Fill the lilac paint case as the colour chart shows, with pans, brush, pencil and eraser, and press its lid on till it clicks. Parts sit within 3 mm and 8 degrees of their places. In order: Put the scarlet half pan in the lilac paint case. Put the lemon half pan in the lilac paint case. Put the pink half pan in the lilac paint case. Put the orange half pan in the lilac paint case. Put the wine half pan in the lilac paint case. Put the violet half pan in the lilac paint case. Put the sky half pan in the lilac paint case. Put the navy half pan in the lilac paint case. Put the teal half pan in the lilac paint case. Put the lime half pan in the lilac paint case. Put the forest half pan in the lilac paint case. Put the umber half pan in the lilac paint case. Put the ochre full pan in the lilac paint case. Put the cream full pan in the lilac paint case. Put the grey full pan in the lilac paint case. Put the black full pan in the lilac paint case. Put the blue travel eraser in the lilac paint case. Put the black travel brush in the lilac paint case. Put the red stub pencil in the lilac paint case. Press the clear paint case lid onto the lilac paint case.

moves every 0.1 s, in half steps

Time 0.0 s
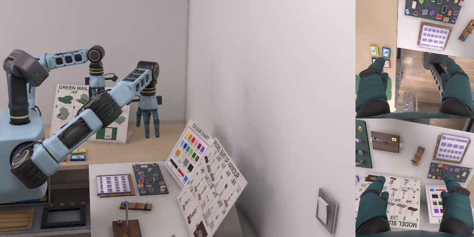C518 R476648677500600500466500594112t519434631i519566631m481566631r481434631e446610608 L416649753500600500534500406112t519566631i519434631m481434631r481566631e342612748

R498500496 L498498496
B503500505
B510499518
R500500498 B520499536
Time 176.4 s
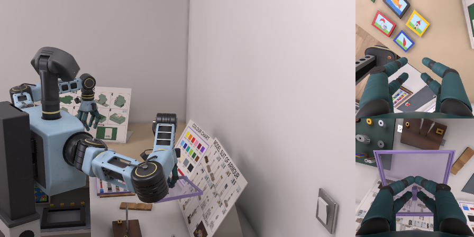C518 R494683636500600499453501588000t519493630i519506630m481512631r481487631e488648563 L397690801500600501561500579027t519522631i519478631m481479631r481521631e332645761

R441522636504468500500
R436526633502464500500
R432530629502460502500e557524651
R428534627502458502500e542514651
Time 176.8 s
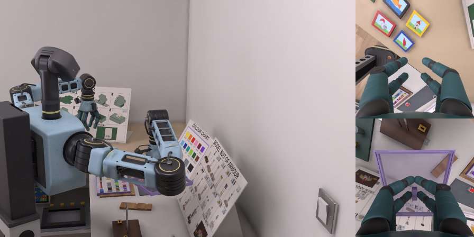C518 R485687657500600499438501579000t519493630i519506630m481512631r481487631e501652585 L397690801500600501561500579027t519522631i519478631m481479631r481521631e332645761

R423536624502454500500e530510646
R421540618502452500500
R418542612504450500500
R418544606502448500500
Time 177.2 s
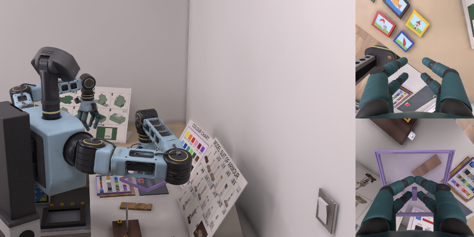C518 R474693675500600498421501561000t519493630i519506630m481512631r481487631e504654608 L397690801500600500561500579027t519522631i519478631m481479631r481521631e332645761

R417546600504446502500
R417546598502446502500
R417546594502446502500
R417546594502446500500
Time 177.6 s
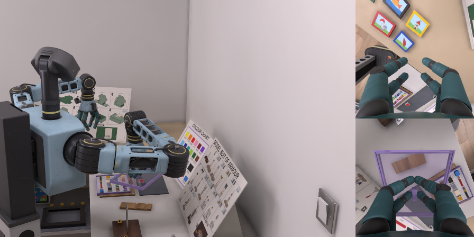C518 R462700691500600498407500537000t519493630i519506630m481512631r481487631e501658627 L397690801500600500561500579027t519522631i519478631m481479631r481521631e332645761

R417546594504446500500
R417546594504446500500
R417546596504446502500
R419548594502446502500
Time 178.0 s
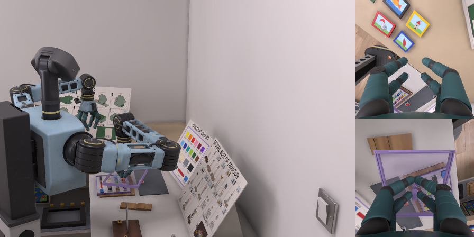C518 R449707706500600498401500510000t519493630i519506630m481512631r481487631e493660644 L397690801500600500561500579027t519522631i519478631m481479631r481521631e332645761

R421550594502448502500
R426554585502452500500
R444554566504464500500
R464550540504476500500
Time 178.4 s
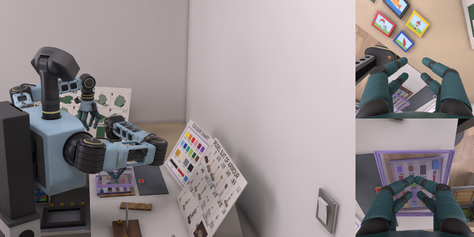C518 R438715719500600498401500485000t519493630i519506630m481512631r481487631e482662657 L397690801500600500561500579027t519522631i519478631m481479631r481521631e332645761

R482536518
hold
hold
hold
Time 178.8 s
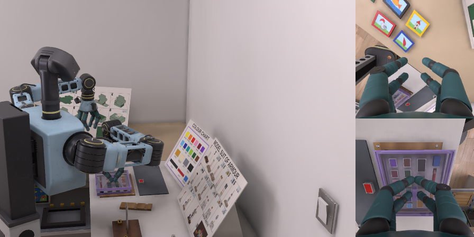C518 R436719722500600499402500480000t519493630i519506630m481512631r481487631e479664659 L397690801500600500561500579027t519522631i519478631m481479631r481521631e332645761

R498500498
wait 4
R502498496
hold
hold
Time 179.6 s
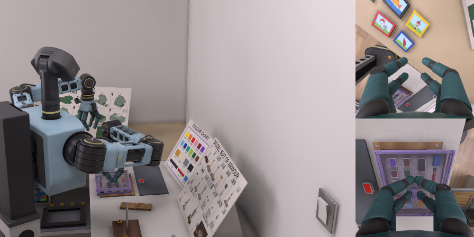C518 R436720722500600499402500480000t519493630i519506630m481512631r481487631e479664659 L397690801500600500561500579027t519522631i519478631m481479631r481521631e332645761

hold
R502502496
R501504494
R501508494
R501508494
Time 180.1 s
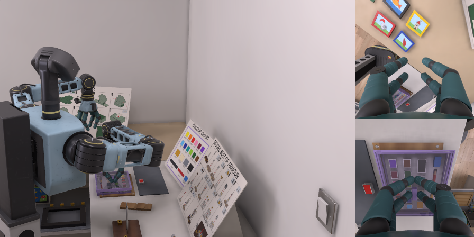C518 R436720722500600499402500479000t519493630i519506630m481512631r481487631e480664658 L397690801500600500561500579027t519522631i519478631m481479631r481521631e332645761

R500508496
R500506498
R500504498
hold
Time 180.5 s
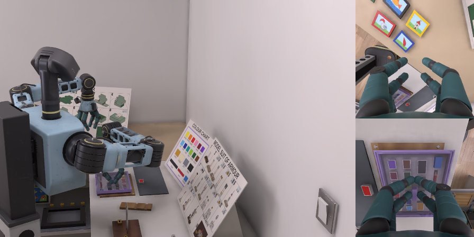C518 R436721721500600500402500480000t519493630i519506630m481512631r481487631e480665658 L397690801500600500561500579027t519522631i519478631m481479631r481521631e332645761

hold
hold
hold
R500502498
R498502500
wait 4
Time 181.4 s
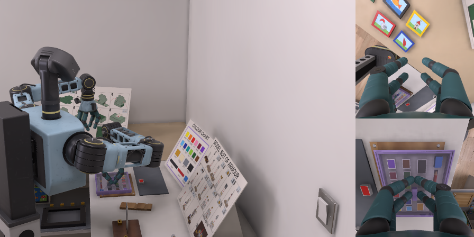C518 R436722722500600499402500480000t519493630i519506630m481512631r481487631e479665659 L397690801500600500561500579027t519522631i519478631m481479631r481521631e332645761

hold
R500500498
R500506498
R500512498
R500518498
R500520498
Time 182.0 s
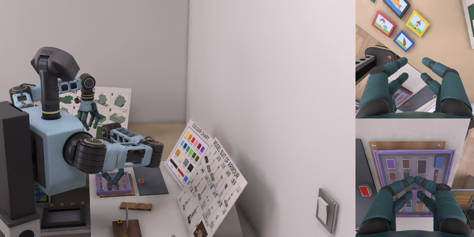C518 R436723722500600500402500480000t519493630i519506630m481511631r481487630e479665659 L397690801500600500561500579027t519522631i519478631m481479631r481521631e332645761

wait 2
Rt500505498i500492497m500490497r500511497
Rt500509496i500487493m500484493r500517493
Ri500487493
hold
Rr500516494
hold
R500510498
R500502498
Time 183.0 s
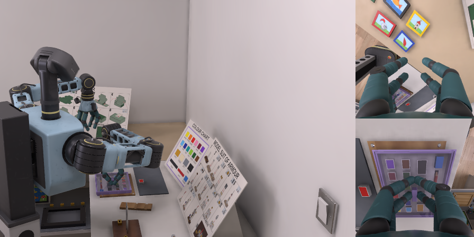C518 R436723722500600501402500479000t519494630i519505629m481511630r481488630e479665658 L397690801500600500561500579027t519522631i519478631m481479631r481521631e332645761

R500496498
R500492498
R500492498
hold
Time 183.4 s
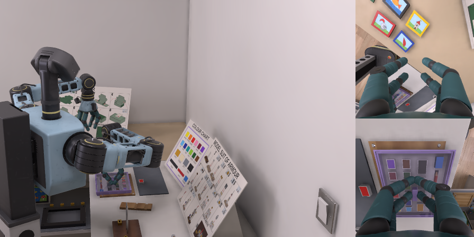C518 R436723722500600500402500480000t519494630i519505629m481511630r481488631e479665659 L397690801500600500561500579027t519522631i519478631m481479631r481521631e332645761

hold
hold
R500498496
Rr500516493
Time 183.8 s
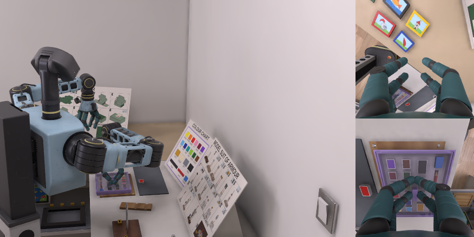C518 R436722722500600499402500480000t519494630i519505629m481511631r481488631e479665659 L397690801500600500561500579027t519522631i519478631m481479631r481521631e332645761

Rt500507497
Ri500489494
R500498498t500506497
Rt500505497i500491495m500486494r500514494
Rt500498500i500501500m500495499r500504499
hold
Rt500496501i500503501m500497499r500503499
Rt500492501i500509501m500502499r500498499
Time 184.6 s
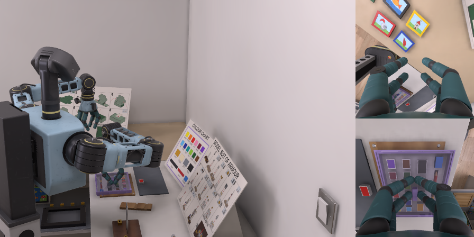C518 R436722722500600499402500480000t519491630i519507630m481512631r481488631e479665659 L397690801500600500561500579027t519522631i519478631m481479631r481521631e332645761

Rt500488501i500514501m500507499r500494499
Rt500489501i500513501m500507500r500493500
R500500496t500494500m500506500
Rt500498500i500503500
